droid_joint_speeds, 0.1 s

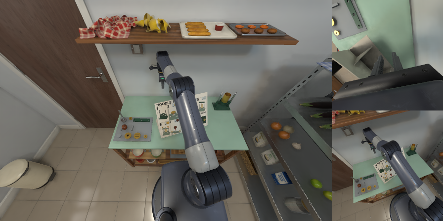R joints -15 71 18 0 91 106, 709 180 288, 1 0 -100, 100 -1 1, 26. Torso joints 590. Base. Head 0 52. Camera 17 155 848, 62 0 -79, 0 -100 0

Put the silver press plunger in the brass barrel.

[0.00, -0.01, 0.02, 0.00, -0.01, 0.00, 0.76, 0.000, -0.007, 0.203, 0.00, 0.00, 0.00]
